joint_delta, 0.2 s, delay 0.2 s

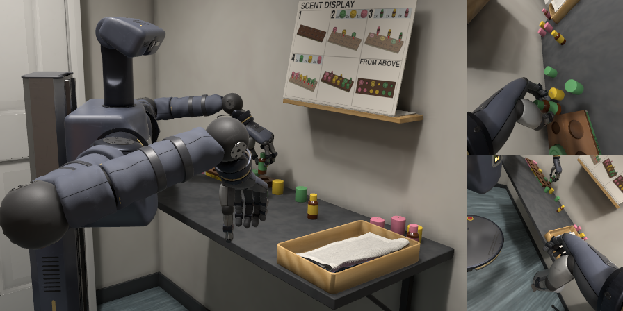R joints 83 105 -63 131 128 -75 -39, 304 -323 973, 0 0 -100, 39 92 0, 62, tips 15 9 125, 21 85 125, 4 85 126, -13 86 122, -27 88 109. L joints 110 95 -104 112 94 -57 -28, 463 444 904, 15 18 -97, -77 63 0, 23, tips 16 -29 124, 24 -66 125, 6 -67 125, -10 -43 56, -22 -41 51. Torso joints 570. Base. Camera 217 -1249 1342, 8 97 -24, 100 -8 1

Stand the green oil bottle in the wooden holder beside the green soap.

R500500500500500500500501t500500500i500500500m500500500r500500500l500500500 L489498501418580489351486t501487496i499506498m500507498r500500500l500500500 B500500500
